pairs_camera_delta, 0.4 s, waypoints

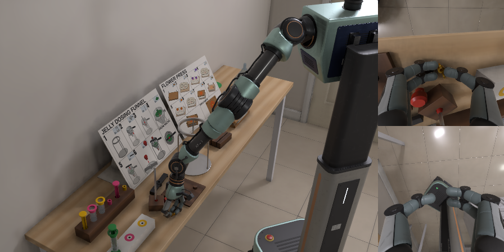R 890 -84 2148, -3 83 56, 85 32 -42, 19, tips 0 -18 129, 12 17 130, -12 18 131. L -69 353 1667, -14 91 39, -57 25 -78, 10, tips 0 14 130, 12 -13 131, -12 -13 131. Base. Camera 1229, 1 -83 -56

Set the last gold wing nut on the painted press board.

R: position x=+0 y=+0 z=+0 rotation rx=-0.1 ry=+0.0 rz=+0.0 thumb thumb_x=+0 thumb_y=+0 thumb_z=+0 index index_x=+0 index_y=+0 index_z=+0 middle middle_x=+0 middle_y=+0 middle_z=+0 | L: position x=+0 y=+0 z=+0 grip=-10 thumb thumb_x=+0 thumb_y=-6 thumb_z=+0 index index_x=+0 index_y=+8 index_z=+0 middle middle_x=+0 middle_y=+10 middle_z=+0
